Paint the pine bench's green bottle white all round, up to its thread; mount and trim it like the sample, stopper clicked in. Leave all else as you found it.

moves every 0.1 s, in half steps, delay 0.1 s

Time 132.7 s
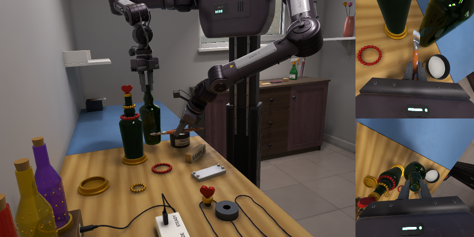C516 R467547515500600501569499573026e437452576 L494588497446580527519480596010e598503457

L500458500
L502460501
L501458503
L501458503
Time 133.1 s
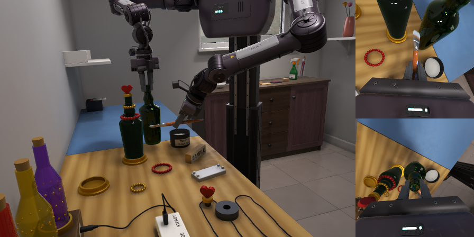C516 R467547515500600501569499573026e437452576 L494579497446580527519480596010e599500454

L504460502
L502458501
L502458501
L501460503
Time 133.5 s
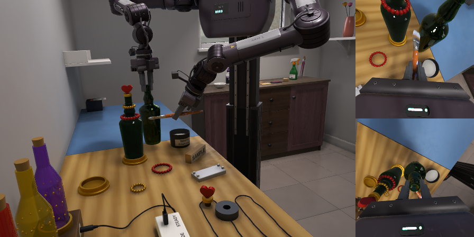C516 R467547515500600501569499573026e437452576 L494570496446580527519480596010e600497451

R503496499497504501500 L501464503
R503496499497522501500 L503476504
R504496497496538500500 L503494504
R504496497498530499500 L505514504
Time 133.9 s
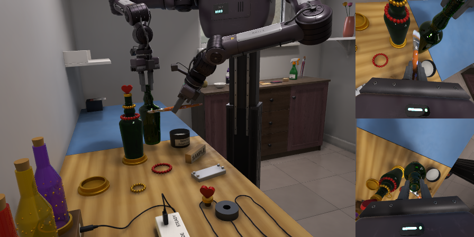C516 R467547515500600501576499565026e437453576 L493564496446580527519480596010e600494450

L506530507
R503496499497502501500 L504538506
L504540506
R504494500 L503540508
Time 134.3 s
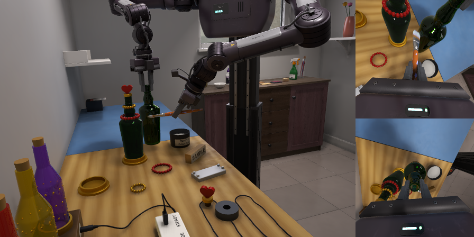C516 R467547515500600501582499557026e437453576 L493571496446579527519480596010e600496451

L503540508
L506542507
L505540504
L504540506
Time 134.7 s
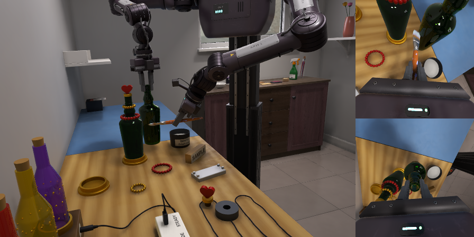C516 R467547515500600501582499557026e437453576 L493579497446579528519480596010e599499453

L504540506
L504540506
L505542504
L504540506
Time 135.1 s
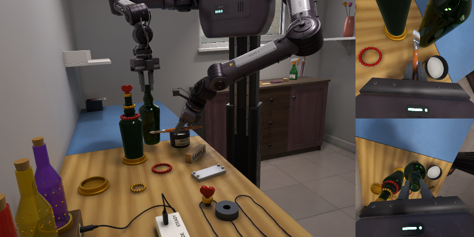C516 R467547515500600501582499557026e437453576 L493588498446579528520480596010e598502456

L505538504
L504538506
R504496500498504499500 L502536505
R504496500498522499500 L501520503
